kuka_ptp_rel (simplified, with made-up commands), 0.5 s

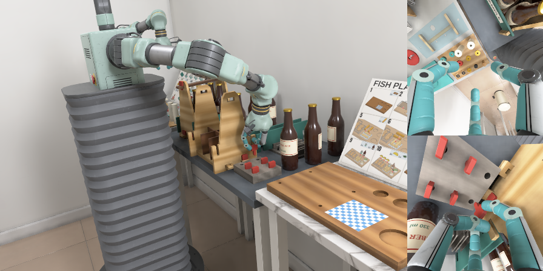R joints 81 74 -109 98 -97 67 88, 402 -413 89, 0 28 -96, -1 96 28, 25, tips 0 18 120, 20 10 148, -19 11 148. L joints 106 70 -85 129 -116 125 -72, 347 318 348, 0 -3 -100, 0 -100 3, 63, tips 0 39 147, 34 -20 147, -34 -20 147. Torso joints 490. Base. Camera -226 -1399 538, 38 87 -31, 90 -43 -11

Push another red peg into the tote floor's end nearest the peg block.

R: PTP_REL {A1 -8.01, A2 8.94, A3 -0.30, A4 8.87, A5 10.20, A6 -10.50, A7 -5.11}
R: GRIP(10.3)
L: PTP_REL {A1 -0.11, A2 -0.16, A3 -0.15, A4 -0.41, A5 -0.12, A6 -0.07, A7 -0.23}
L: GRIP(62.4)
